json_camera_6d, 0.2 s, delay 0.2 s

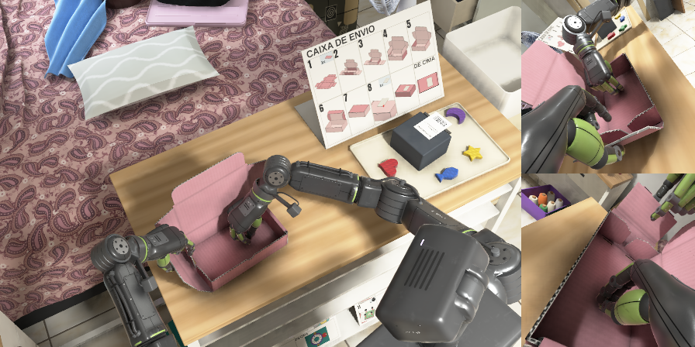R -34 168 1520, 3 59 81, -84 45 -30, 0, tips 15 45 124, 24 50 125, 6 50 124, -10 43 56, -22 42 51. L -188 204 1386, 17 49 85, -74 63 -21, 25, tips 16 -17 125, 15 -71 126, 7 -43 74, -10 -40 66, -22 -39 60. Base. Camera 1347, -5 -58 -81
{"right": {"position": [-0.034, 0.168, 1.520], "rotation": [0.542, 0.669, -0.510, -0.840, 0.451, -0.301], "gripper": 0.000, "thumb": [0.015, 0.045, 0.124], "index": [0.024, 0.050, 0.125], "middle": [0.006, 0.050, 0.124], "ring": [-0.010, 0.043, 0.056], "little": [-0.022, 0.042, 0.051]}, "left": {"position": [-0.188, 0.204, 1.386], "rotation": [0.644, 0.600, -0.475, -0.745, 0.633, -0.211], "gripper": 0.025, "thumb": [0.016, -0.017, 0.125], "index": [0.015, -0.071, 0.126], "middle": [0.007, -0.043, 0.074], "ring": [-0.010, -0.040, 0.066], "little": [-0.022, -0.039, 0.060]}, "base": [0.000, 0.000, 0.000]}

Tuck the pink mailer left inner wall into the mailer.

{"right": {"position": [-0.033, 0.179, 1.532], "rotation": [0.543, 0.664, -0.514, -0.839, 0.454, -0.299], "gripper": 0.000, "thumb": [0.017, 0.062, 0.116], "index": [0.022, 0.043, 0.122], "middle": [0.005, 0.043, 0.121], "ring": [-0.011, 0.043, 0.056], "little": [-0.022, 0.042, 0.051]}, "left": {"position": [-0.186, 0.198, 1.383], "rotation": [0.626, 0.611, -0.485, -0.770, 0.582, -0.261], "gripper": 0.021, "thumb": [0.016, -0.018, 0.125], "index": [0.015, -0.063, 0.125], "middle": [0.006, -0.044, 0.074], "ring": [-0.010, -0.040, 0.066], "little": [-0.021, -0.039, 0.060]}, "base": [0.000, 0.000, 0.000]}
